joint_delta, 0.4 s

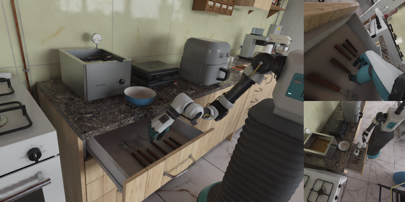R joints 14 22 103 7 -74 1, 514 -391 37, 3 -25 -97, 100 -2 4, 16, tips 15 26 125, 15 70 126, 6 44 75, -10 40 66, -21 39 60. Torso joints 297. Camera 1051 79 577, -65 -63 -43, -73 67 11

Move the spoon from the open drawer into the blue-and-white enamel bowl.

R494495488493520493500t500500500i500500500m500500500r500500500l500500500
